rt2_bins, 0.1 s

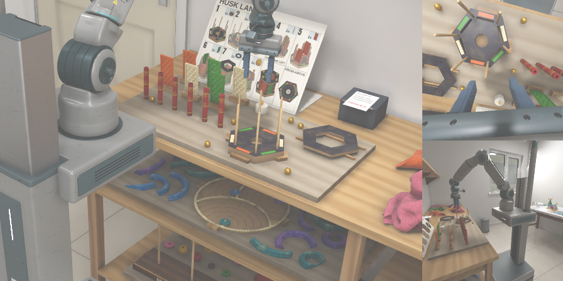R 524 -201 214, 0 0 -100, -31 95 0, 54. Base. Camera -1044 -1118 1027, 72 49 -50, 58 -81 5

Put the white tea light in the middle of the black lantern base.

0 141 134 119 128 129 132 129 128 128 128
